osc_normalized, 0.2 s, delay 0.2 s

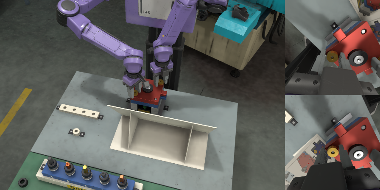R 435 -36 955, 0 0 -100, -88 47 0, 36. L 338 64 953, 0 0 -100, 63 -78 0, 38. Base. Camera 1270 226 1975, -62 -17 -77, -26 97 0

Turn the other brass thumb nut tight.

[-0.002, 0.001, -0.001, 0.000, 0.000, 0.000, 0.99, 0.000, 0.000, 0.000, 0.000, 0.000, 0.000, 1.00, 0.000, 0.000, 0.000]
